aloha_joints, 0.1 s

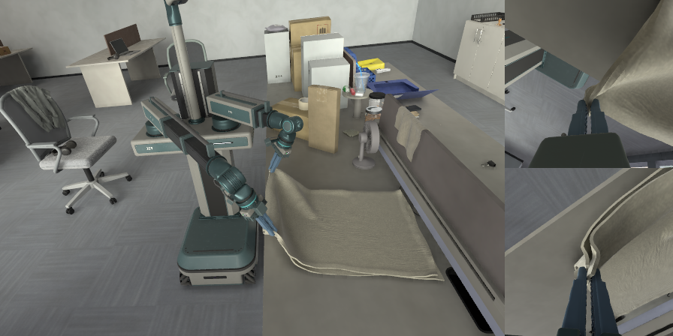R joints -35 198 194 22 -76 -20, 699 389 131, -1 44 -90, -79 55 28, 5. L joints 47 13 14 11 -112 78, 312 391 128, -12 -40 -91, 82 47 -32, 5. Torso joints 606. Camera 1442 432 848, -84 -10 -53, -5 99 -10
[0.828, 0.013, 0.014, 0.201, -1.954, 1.353, 0.06, -0.609, 0.198, 0.194, 0.388, -1.319, -0.347, 0.06, 0.606]

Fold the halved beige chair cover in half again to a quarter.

[0.828, 0.014, 0.015, 0.136, -1.971, 1.505, 0.00, -0.637, 0.192, 0.188, 0.351, -1.290, -0.172, 0.00, 0.606]
